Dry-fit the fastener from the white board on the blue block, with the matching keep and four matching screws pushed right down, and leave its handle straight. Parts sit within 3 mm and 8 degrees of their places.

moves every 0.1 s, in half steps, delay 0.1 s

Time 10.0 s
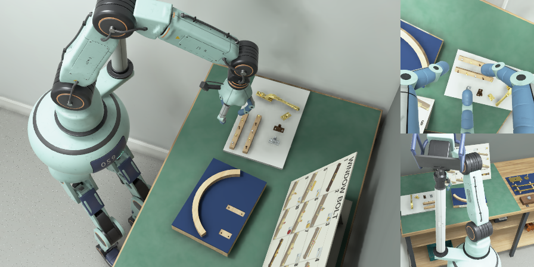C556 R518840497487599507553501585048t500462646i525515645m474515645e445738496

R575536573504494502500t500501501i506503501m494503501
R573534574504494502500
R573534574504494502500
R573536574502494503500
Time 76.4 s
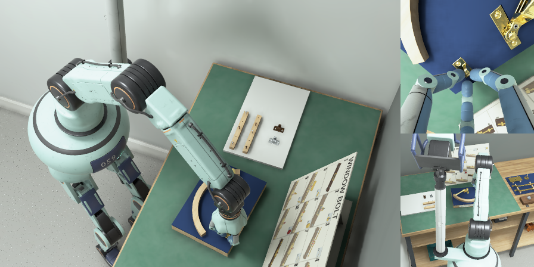C556 R513875412500600500599500485008t500488646i511506647m490506647e458763459

R496504493t500504500i495497500m504498500
R497504495t500504500i495497500m504497500
R499504498t500505500m504498500
R500504500t500503499i495497497m505497498
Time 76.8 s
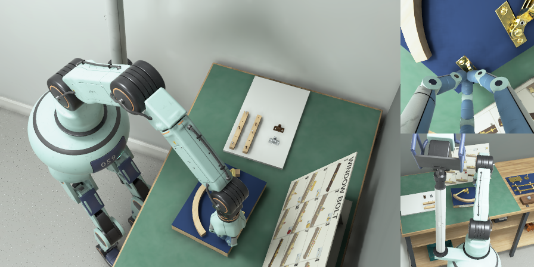C556 R512875410500600500599500485000t500492647i506504648m493504648e458763458

Rt500505498i493496496m507496497
Rt500505497m507496496
R500504500i493496496
hold
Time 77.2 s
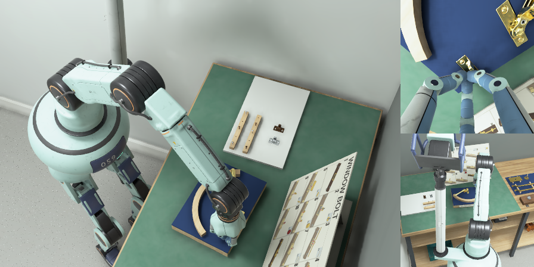C556 R512875410500600500599500485000t500492647i506503648m494503648e458763458

hold
R501484502
R501464504501502502500t500504498i495497497m505498497
R503452512500510500500t500492500i506504499m494504499
